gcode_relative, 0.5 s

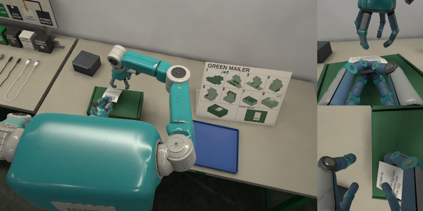R 513 -9 998, 15 -1 -99, -66 75 -11, 66, tips 0 -40 123, 39 0 123, 0 39 123, -40 0 123. L 404 38 986, 95 -31 -8, -17 -68 72, 0, tips 0 7 123, 7 0 123, 0 -6 123, -7 0 123. Base. Camera -297 -189 1983, 57 -1 -82, 7 -100 6

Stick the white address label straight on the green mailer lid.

T1 G91 G1 X-7.0 Y-0.2 Z-12.6 A0.0 B0.0 C0.5 S65.7
T2 G91 G1 X-10.4 Y-28.3 Z-19.2 A0.1 B5.7 C1.3 S0.5
